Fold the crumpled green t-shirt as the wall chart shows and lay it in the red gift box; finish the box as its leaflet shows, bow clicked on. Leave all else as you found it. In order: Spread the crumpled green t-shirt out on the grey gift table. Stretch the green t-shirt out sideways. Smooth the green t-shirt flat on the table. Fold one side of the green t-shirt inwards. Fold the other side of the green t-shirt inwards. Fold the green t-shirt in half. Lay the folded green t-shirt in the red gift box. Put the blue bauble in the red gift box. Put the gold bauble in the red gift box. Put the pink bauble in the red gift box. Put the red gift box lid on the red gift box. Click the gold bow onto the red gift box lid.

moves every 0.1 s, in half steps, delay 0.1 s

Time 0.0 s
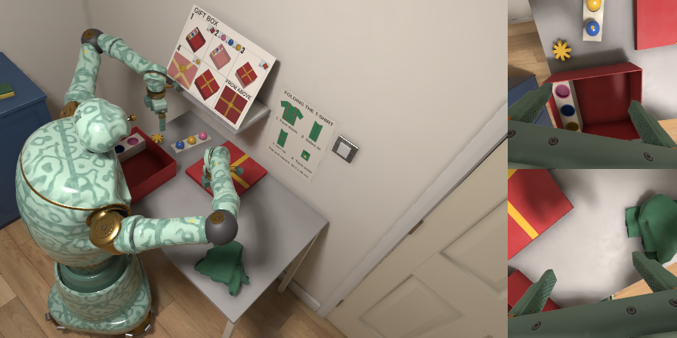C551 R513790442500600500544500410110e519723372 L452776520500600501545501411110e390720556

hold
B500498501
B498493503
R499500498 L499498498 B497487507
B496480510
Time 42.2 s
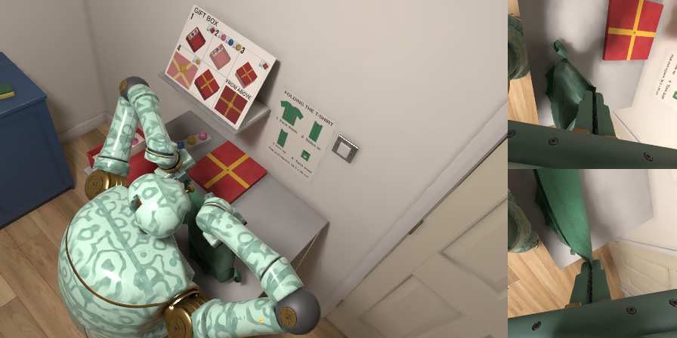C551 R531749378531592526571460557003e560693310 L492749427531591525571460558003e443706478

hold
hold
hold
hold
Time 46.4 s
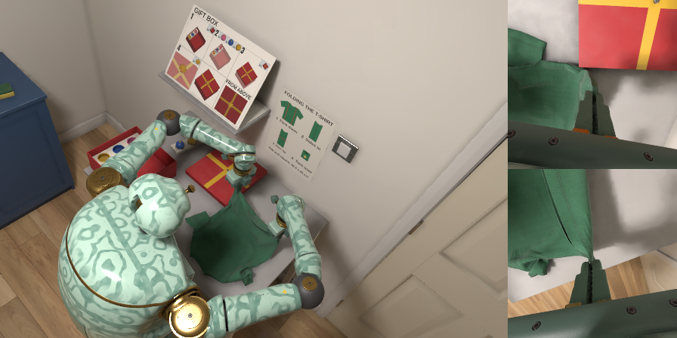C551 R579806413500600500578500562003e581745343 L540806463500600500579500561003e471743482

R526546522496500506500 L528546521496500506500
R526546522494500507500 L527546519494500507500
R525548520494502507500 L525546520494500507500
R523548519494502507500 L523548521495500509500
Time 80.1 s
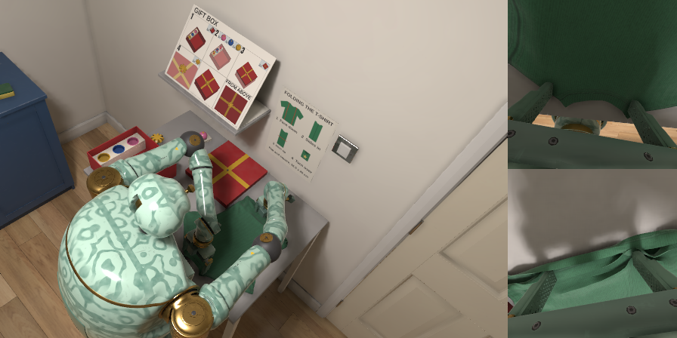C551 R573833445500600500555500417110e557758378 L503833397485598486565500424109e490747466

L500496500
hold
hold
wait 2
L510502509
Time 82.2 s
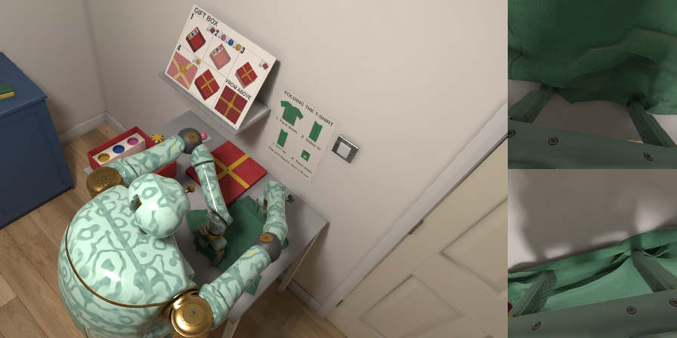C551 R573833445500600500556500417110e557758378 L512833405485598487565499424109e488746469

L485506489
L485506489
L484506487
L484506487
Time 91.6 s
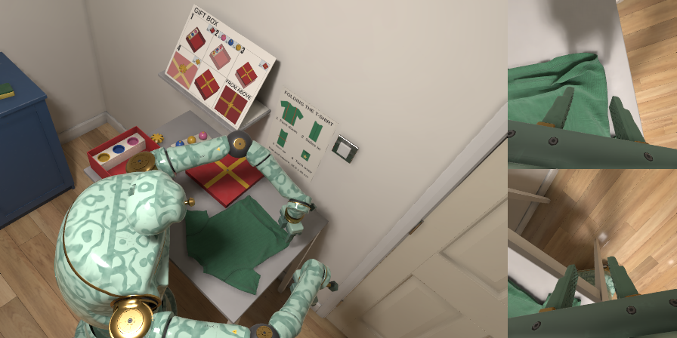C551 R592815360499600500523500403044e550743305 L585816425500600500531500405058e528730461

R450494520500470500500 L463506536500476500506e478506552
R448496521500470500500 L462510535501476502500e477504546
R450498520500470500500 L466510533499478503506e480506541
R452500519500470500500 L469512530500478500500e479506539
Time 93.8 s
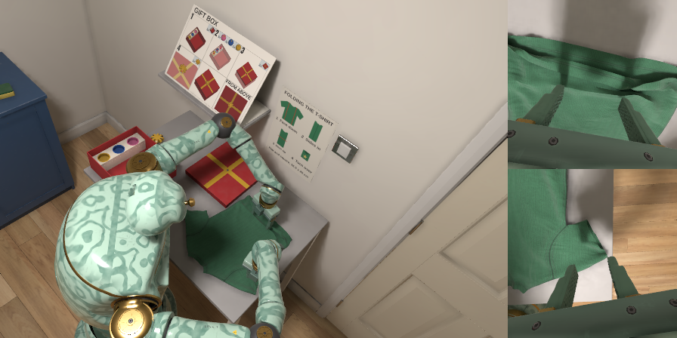C551 R558816374500600500584500446044e551743306 L566827444500600500564500423079e515737483

R493498492500506500500 L505500491500506500500 B504493513
R490498491500506500500 L504498490500506500500 B504492515
R489500489500506500500 L506498487500506500500 B504491516
R488500487500508500500 L505498485500508500500 B505490518
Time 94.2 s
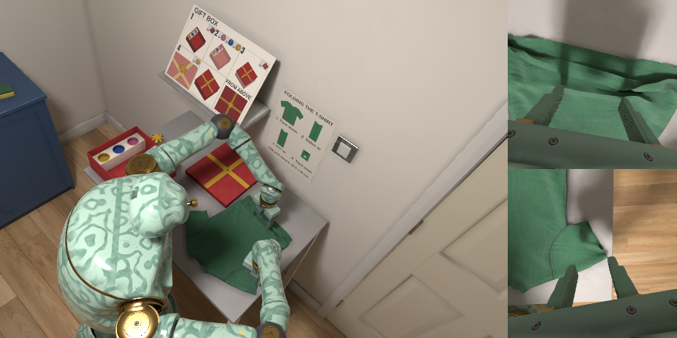C551 R558816375500600500584500446044e556742306 L566828444500600500564500423079e514737482

R486498486500508500500 L505500485500508500500 B506489520
R486498486500508500500 L507500484500508500500 B506489521
R486500486500508500500 L509498484499510498500 B506488522
R486500486500510500500 L507498484499510498500 B506488522
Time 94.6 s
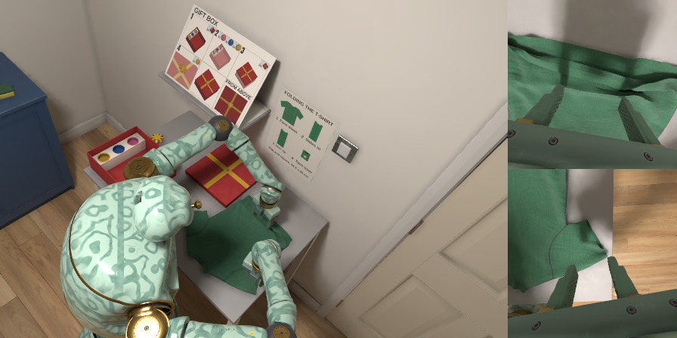C551 R558816374500600500584500446044e563741306 L566828444500600500564500423079e512738479

R486498486500510500500 L507500484500508500500 B507488522
R484498487498508501500 L507500484500508500500 B507488522
R486500486498508501500 L507500484500508500500 B506488522
R486500486500508500500 L505498485500508500500 B505489520
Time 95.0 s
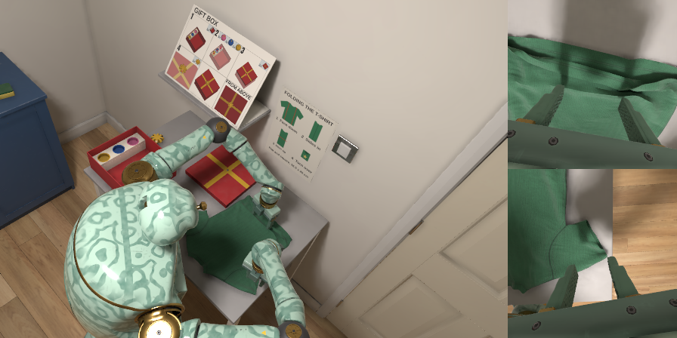C551 R558816375500600500584500446044e571740308 L567828444500600499564500423079e511738477

R487498488500508500500 L505496485500508500500 B505490519
R490498491500506500500 L506498487500508500500 B505491517
R491500493500506500500 L504500490500506500500 B504492515
R490500491500506500500 L503500490500504500500 B503493512
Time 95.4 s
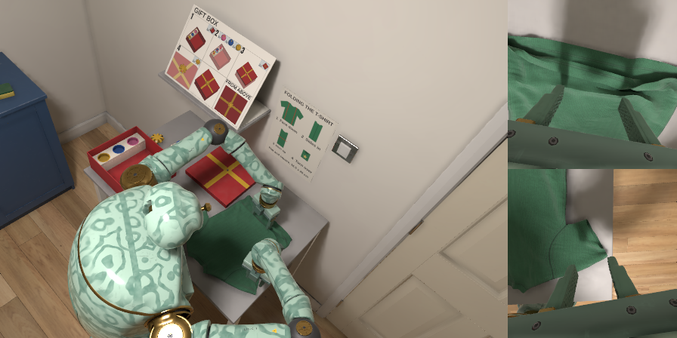C551 R558816375500600500584500446044e577739310 L566828445500600499563500423079e509738475

R493498492 L501498493502504499500 B503494510
R496498495500502500500 L502498495 B502496508
R497500497 L501498497500502500500 B501498505
hold
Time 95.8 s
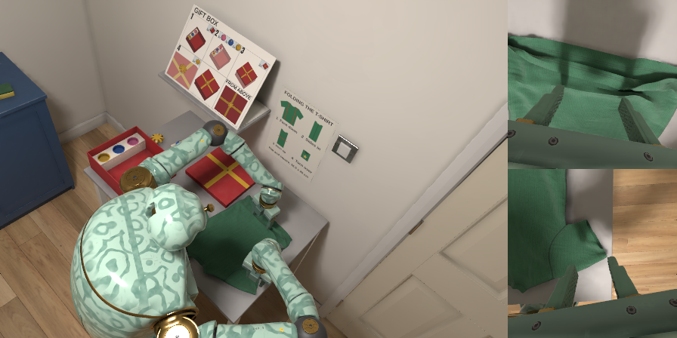C551 R558816375500600500584500446044e579738311 L566828444500600500564500423079e509738474

hold
L499500498
hold
hold
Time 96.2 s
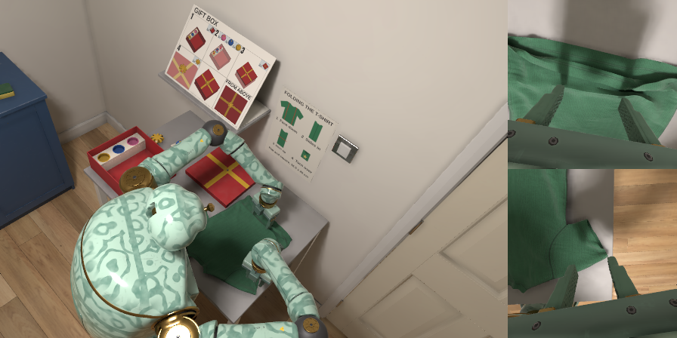C551 R558816375500600500584500446044e579738311 L566828444500600500564500423079e509738474

hold
L498502501
L496506501
L496508501500500500496
L497508503
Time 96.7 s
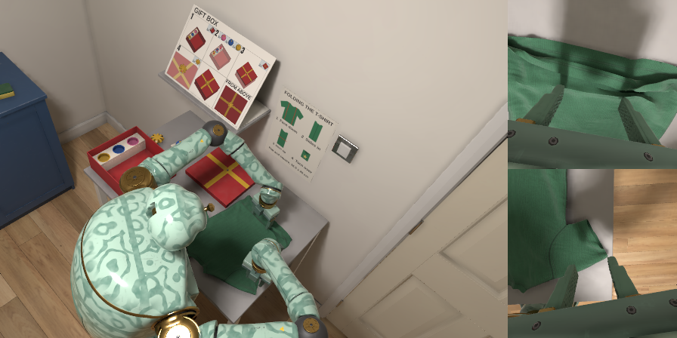C551 R558816375500600500584500446044e579738311 L566829445500600500564500423079e509739474

L497510503
L496510501500498500497
L497510503
L500508504
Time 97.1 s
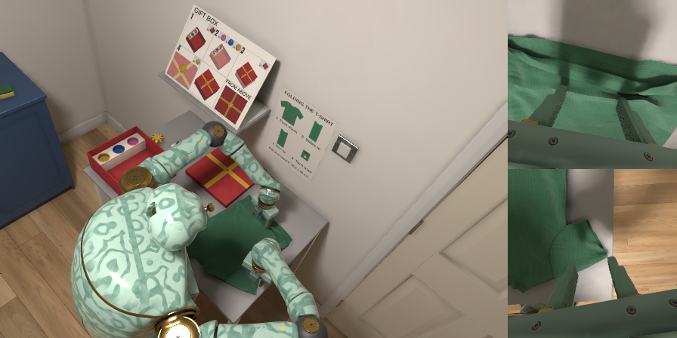C551 R558816375500600500584500446044e579738311 L565831445500600500564500423072e509740474

L502506506
L504502505
L507500506
L507500506
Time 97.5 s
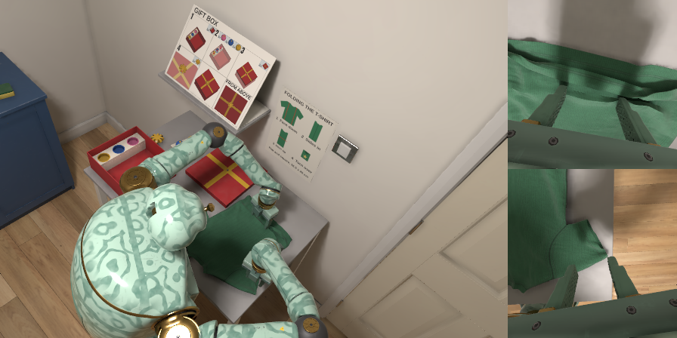C551 R558816375500600500584500446044e579738311 L566832447500600500564500423072e509741474

L507500508
L507500508
L509498505
L509498505
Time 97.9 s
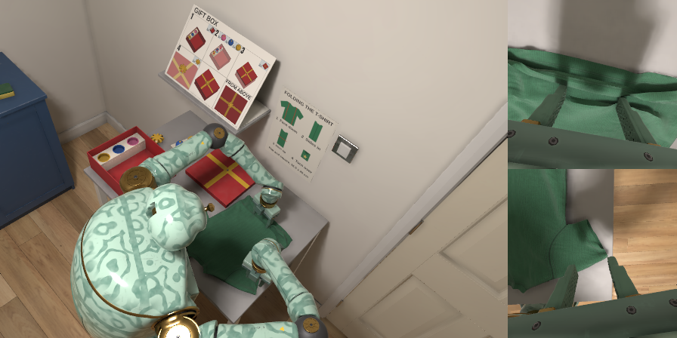C551 R558816375500600500584500446044e579738311 L568833448499600500564500423072e510742474

L509498505
L507498508
L507498508
L509500505
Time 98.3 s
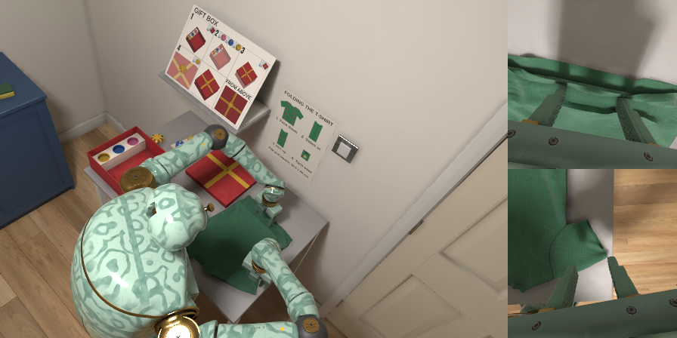C551 R558816375500600500584500446044e579738311 L570832450499600500564500423072e510742473

L509498505
L507498508
L507498508
L507500508
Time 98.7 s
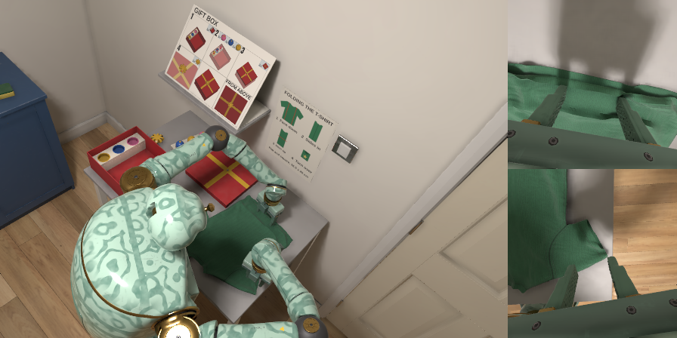C551 R558816375500600500584500446044e579738311 L572832451499600500564500423072e511743472

L507500506
L507498506
L509498505
L509498507499500498500
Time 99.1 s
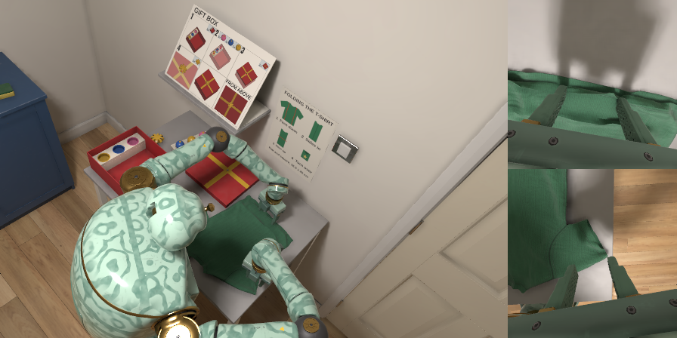C551 R558816375500600500584500446044e579738311 L574832453499600500564500423072e512744472

L507498508
L507500508
L509500505
L509498505
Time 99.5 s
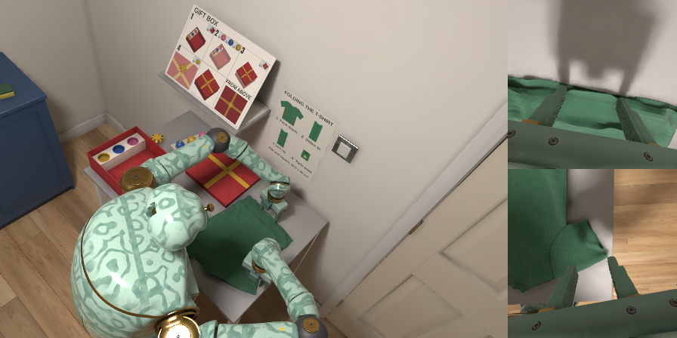C551 R558816375500600500584500446044e579738311 L576832455500600500564500423072e513745471

L507498508
L507498506
L507498506
hold
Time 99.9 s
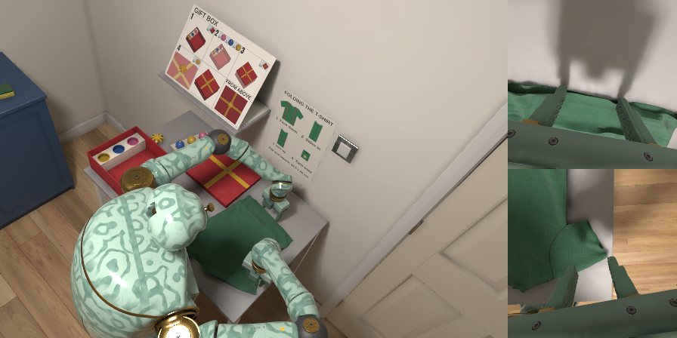C551 R558816375500600500584500446044e579738311 L578832456500600500564500423072e513745470

hold
hold
L500486500502500499497
L504472499502500499492
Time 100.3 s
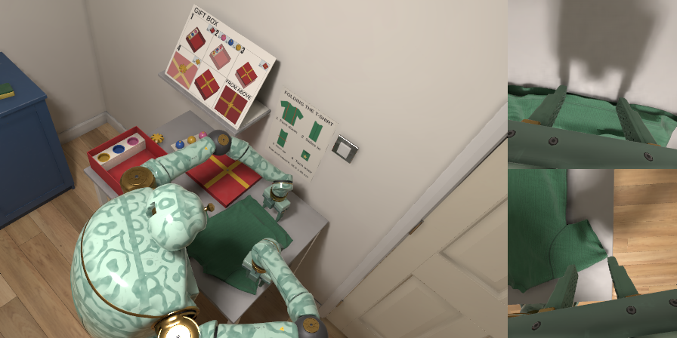C551 R558816375500600500584500446044e579738311 L578831456500600500564500423069e513745470

L506462493
L512458487500500500493
L517464472
L521468455500500500493
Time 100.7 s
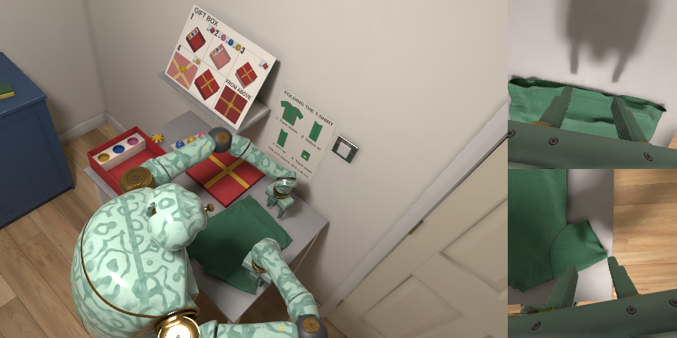C551 R558816375500600500584500446044e579738311 L581823453500600500564500423057e515740468

L523474439
L524480432500500500494
L526488431
L524492432500500500495
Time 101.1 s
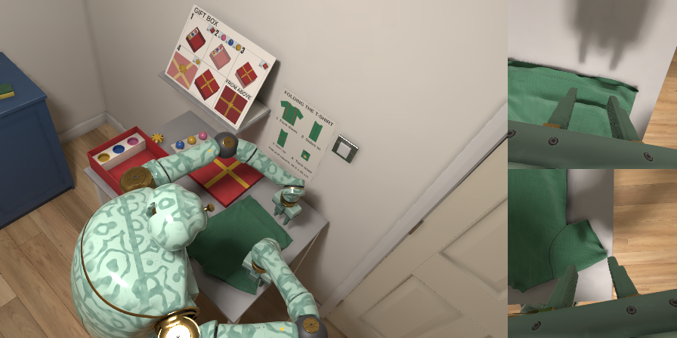C551 R558816375500600500584500446044e579738311 L586819439500600500564500423044e521739459

L523496439
L520498447500500500497
L514500460
L510500472
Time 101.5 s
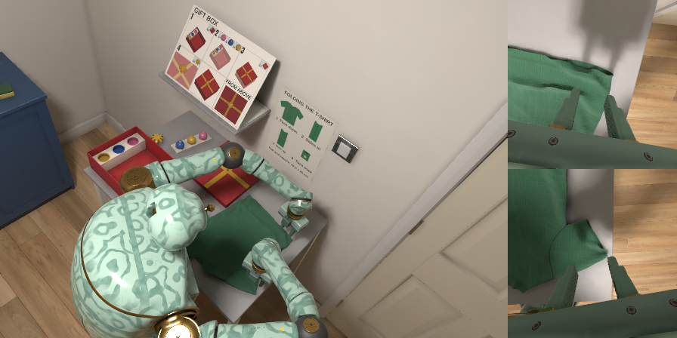C551 R558816375500600500584500446044e579738311 L591819427500600501564501424036e526740451

L505498485
L500498496
hold
hold
R502504499500498500500 L504504500
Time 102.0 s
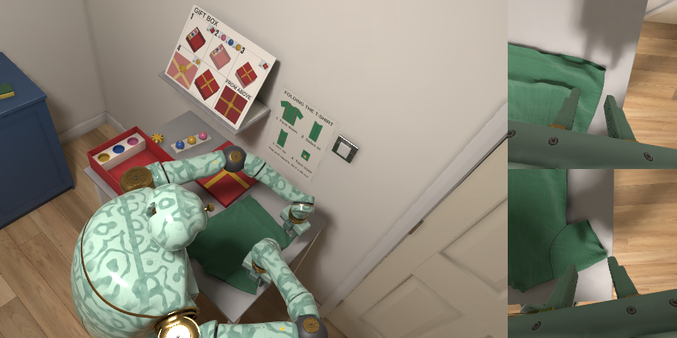C551 R558816375500600500584500446044e579738311 L592819425500600500564500423036e527741449

R504510499500494500496 L507508501
R507518495500490500500 L512514502
R509524494500488500497 L514518503499500498497
R507528497500486500500 L514524503
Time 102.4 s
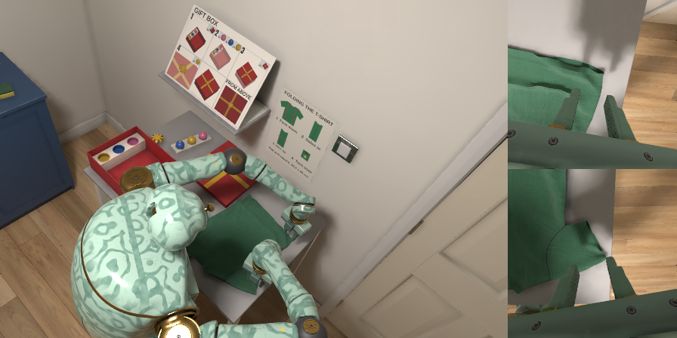C551 R559819374500600500587500451037e580742310 L594821425500600500564500423036e528744447

R506530498500486500497 L514526503
R504530499502486499500 L510528503
R502530499502488499500 L505526502
R500528500 L503526503
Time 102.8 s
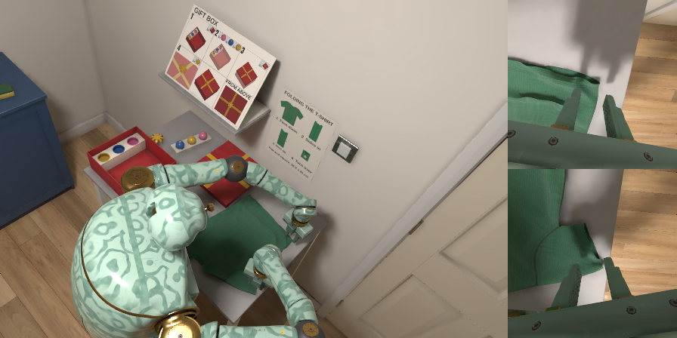C551 R561826374500600500592500461034e580748309 L596827426500600500564500423033e529749444

R498526501500498500500 L503524503
R500520500 L501518502
R499514498 L500514500
hold
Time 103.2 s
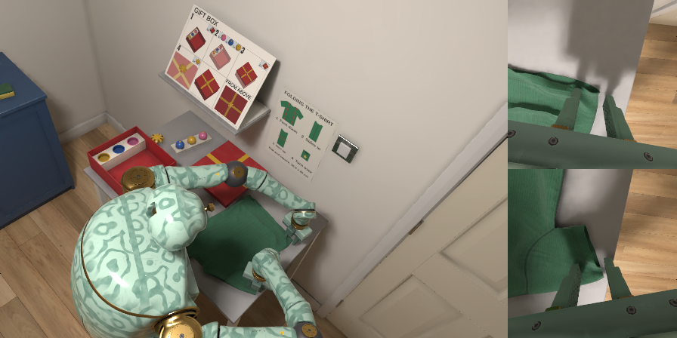C551 R561832374500600500593500462034e580751310 L597832426500600500564500423033e530753442

hold
R498500501
hold
hold
hold
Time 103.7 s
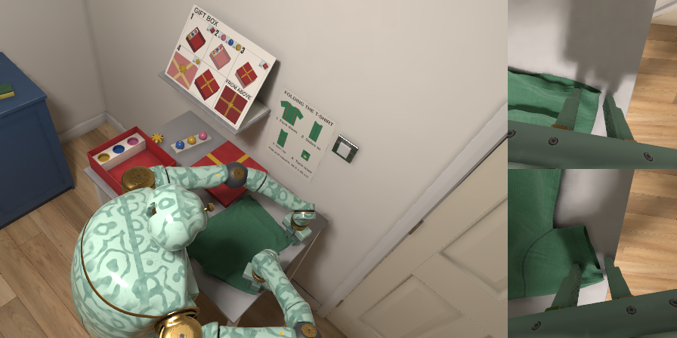C551 R561832374500600500593500462034e580751310 L597833426501600500564500423033e530753442

L497500499
R499502498 L497504499
R500504500 L500506500
R500504500 L500506500
R500504500 L500504500
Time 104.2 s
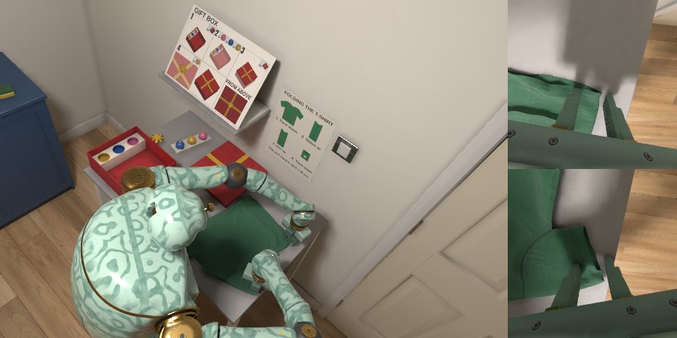C551 R561833374500600500593500462034e580752310 L597834426500600500564500423033e530754442

R499504498 L500506500
R498504501500500500493 L498506501500500500493
R496504501 L494506502
R494504502499500498487 L495506504500500500489
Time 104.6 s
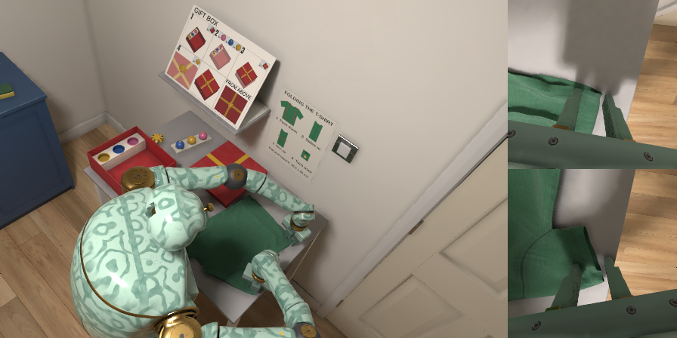C551 R560833374499600501593501463027e580752310 L597834427501600500564500423026e530754442

R494504500 L495506504
R494504500500500500492 L495506504500500500492
R493504503 L493506505
R493504503500500500496 L493506505498500501496
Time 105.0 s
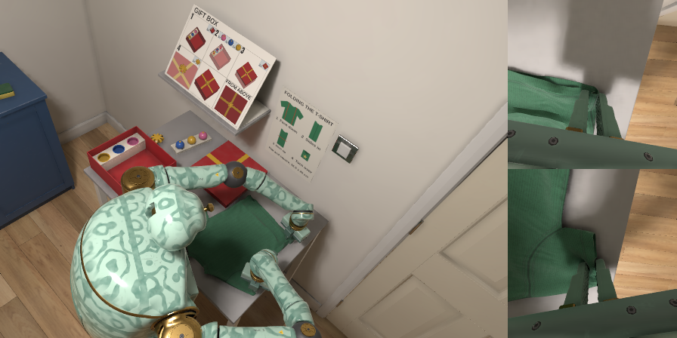C551 R559833374500600501593500462012e580752311 L596834427501600501564500423012e529753443

R493504503 L491506506
R493504503500500500495 L493504505500500500495
R493504503 L493506505
R494504502 L495506504
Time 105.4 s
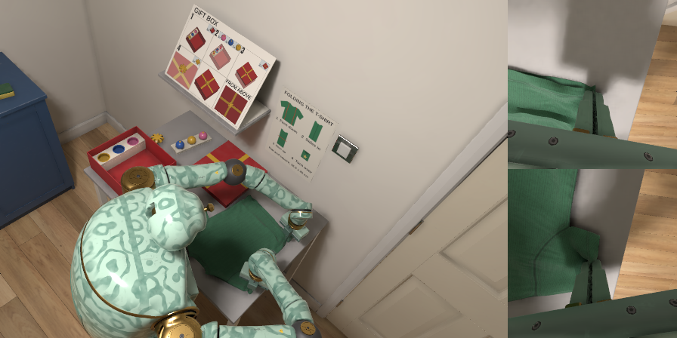C551 R558833375500600501593500462003e580752312 L595834428501600500564500423002e529753445

L495504504
hold
L499506503
hold
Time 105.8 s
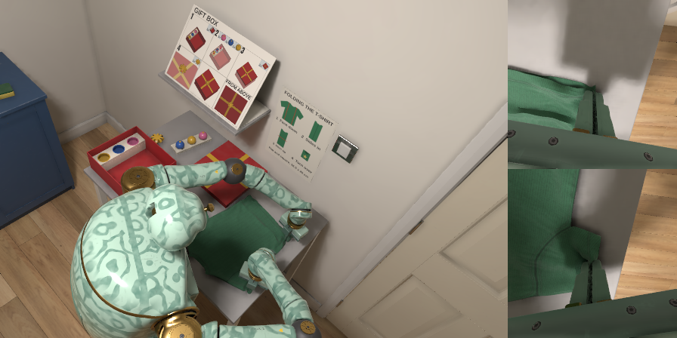C551 R558833375500600501593500462003e580752312 L595834428501600500564500423002e528753446

hold
R496496501 L497504503
R496488501498502501500 L497500503
R495478504498506501500 L495496504
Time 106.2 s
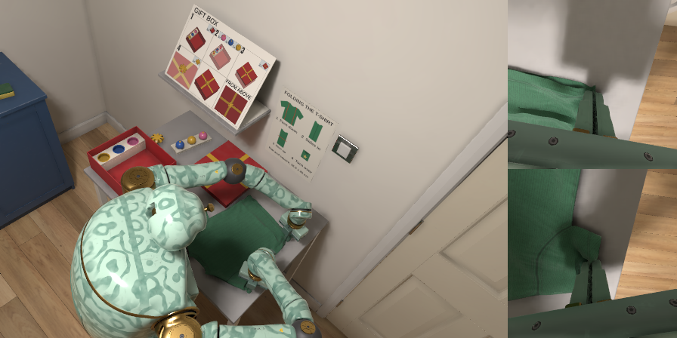C551 R557832375500600500592500462003e580751313 L594834429501600500564500423002e528752446

R494470507500508500500 L495490504
R491464510499506498500 L495486504
R487464512500506500500 L493486505498500501500
R486466512498508501500 L494488507
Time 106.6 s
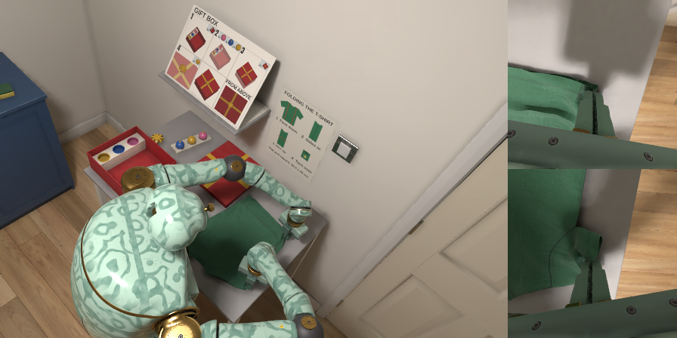C551 R556825377500600500590500457003e579745315 L593832430500600500564500423002e527750448

R486468514497508499500 L494488507497502499500
R485468517499508498500 L494488507497502497500
R482470520499508498500 L492490507494500496500
R480474521497508499500 L492492507493498494500
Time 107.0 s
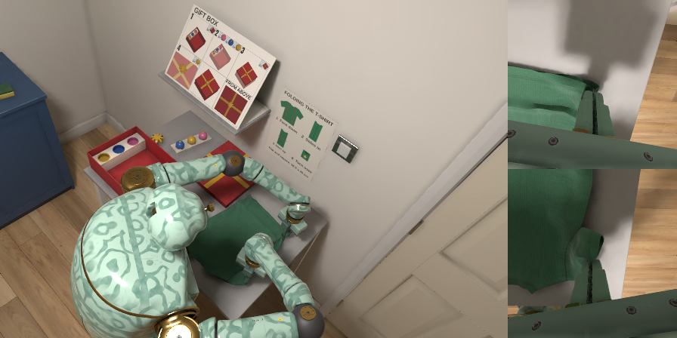C551 R552818381501600499587498451003e578739320 L592829431502600497564496423002e526748452

R479476523497508499500 L492492507493500494500
R477478524497508499500 L493492509493500494500
R477482524499508496500 L491492510491500495500
R476486527499508496500 L491494510491500495500
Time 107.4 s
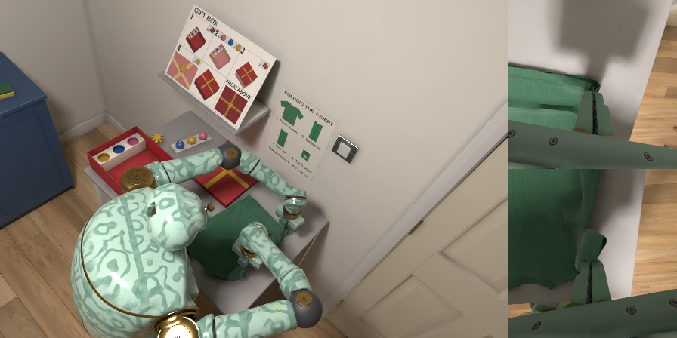C551 R548813386503600497584496446003e575734328 L591828433506599492564489424002e522747459

R474488528497508497500 L491496510491500493500
R474490528497508497500 L491496510493500492500
R474492528497508497500 L491496510493500492500
R474496528497510497500 L492496507491500493500
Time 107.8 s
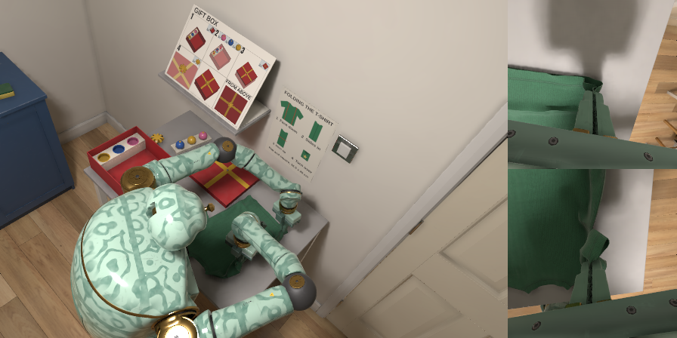C551 R543811393505600494580492441003e571731338 L589827436512598486563481424002e517747465

R474500528499510496500 L490500508491500493500
R474506528499508496500 L491502510490500491500
R476510525499508496500 L493500509490500491500
R477512524499508496500 L492502507491500493500
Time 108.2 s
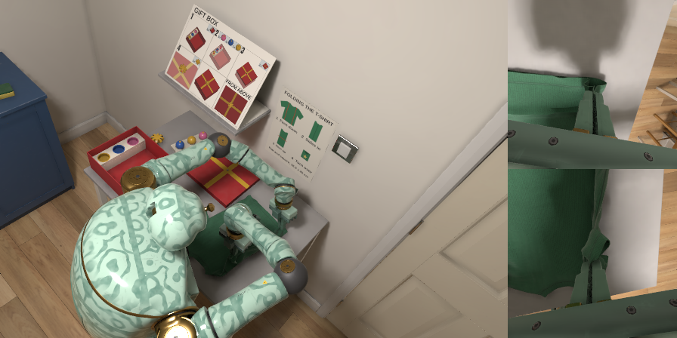C551 R537812399507599491576489436003e566730347 L587827438518596478561472426002e512749471

R478514522499506496500 L492504507491500493500
R483514517499506496500 L494504507493500494500
R489510511499504498500 L495502504497500497500
R495504504
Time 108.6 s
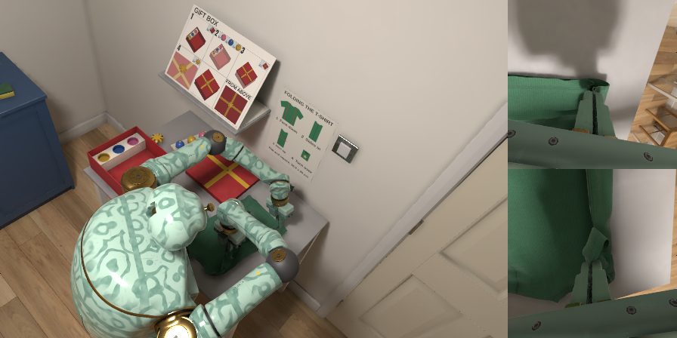C551 R534815403509599489573486433003e562731353 L586828439521594474560466428002e509751475

R498500501500500500500
hold
hold
hold
hold
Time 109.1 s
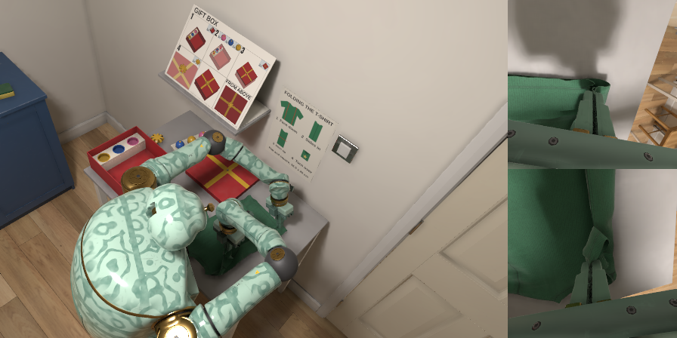C551 R534815403509599489573486433003e562731353 L586828439521594474560466428002e509751475

R497502503499502498500 L499500498499500498500
R494506507 L498500501
R489510511499504498500
R486514514499506498500 L496500501499500498500
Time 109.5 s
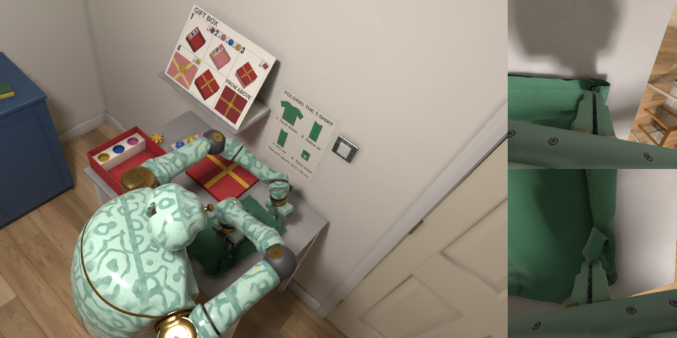C551 R533817405510599488571485432003e560732356 L586829439522594473560466428002e509751475

R485518517499506498500 L496502501
R484520515499506496500 L497504503
R486522514499506496500e485520521 L497504503499500498500
R488522513499506498500e491532516 L496502501
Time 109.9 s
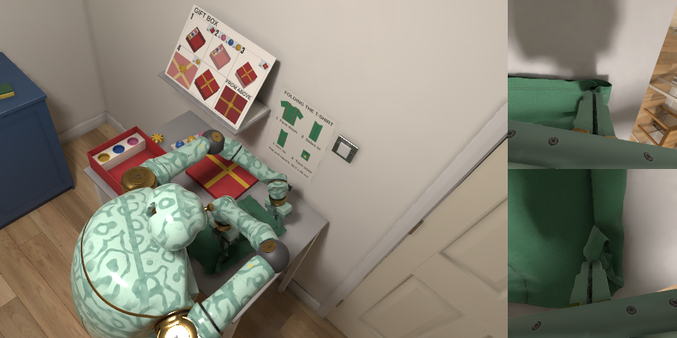C551 R530821408511598487568483428003e556736361 L585830440523593473560464428002e508752476

R487522512499506498500e494540513 L496502501
R489522511499504496500e493542514 L496504501
R491524510499504496500e492538512 L496506501
R492522507499506496500e491530510 L497506503
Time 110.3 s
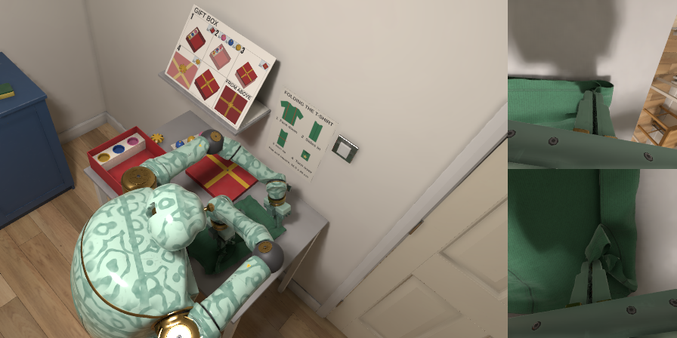C551 R528827411513598485565480426003e555744364 L584831441523593473560464428002e507752476

R493518505e494526507
R495512504499502498500e497520503 L498502501
Re500514500
hold
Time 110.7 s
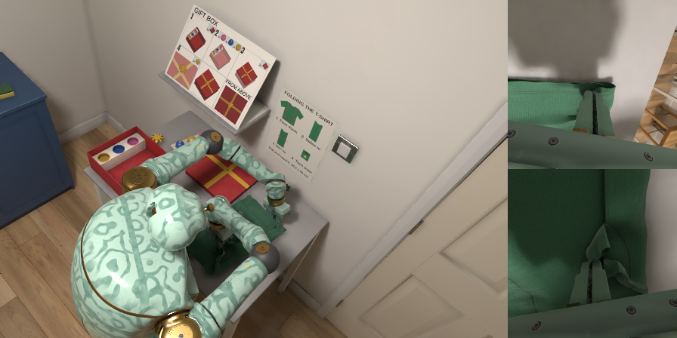C551 R527830412513598484563479425003e554749365 L584831441523593473560464428002e507753477

R499500498
hold
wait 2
L496498501
R499500498502502499500e505508496 L494498507500498500500
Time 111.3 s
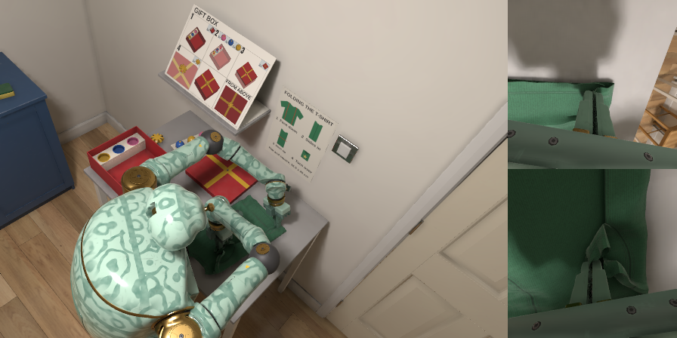C551 R527830412513598484563479425003e554749365 L584831441523593473560464428002e507753477

Re508516493 L491498510501498502500
L493498509
L495498504
hold
